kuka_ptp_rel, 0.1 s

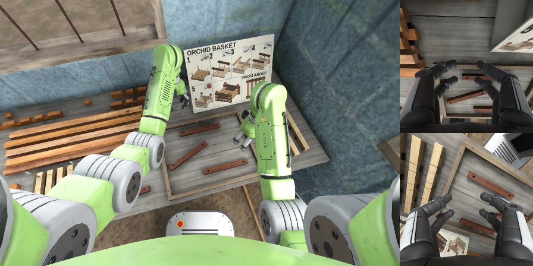R joints -2 -37 79 70 122 145 -8, 418 -184 949, 0 0 -100, -68 74 0, 52, tips 18 -34 146, 18 34 147, -18 34 147, -18 -34 147. L joints -10 38 -5 77 124 143 -121, 599 103 926, 0 0 -100, 26 -97 0, 34, tips 18 25 147, 18 -25 146, -18 -25 146, -18 25 146. Torso joints 773. Base. Head 0 62. Camera 99 0 1600, 47 0 -88, 0 -100 0

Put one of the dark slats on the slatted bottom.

R: PTP_REL {A1 -2.19, A2 -1.59, A3 -1.68, A4 1.45, A5 2.70, A6 -3.79, A7 -5.31}
R: GRIP(52.0)
L: PTP_REL {A1 -1.47, A2 -0.63, A3 -0.55, A4 0.30, A5 1.33, A6 -1.70, A7 13.53}
L: GRIP(34.4)
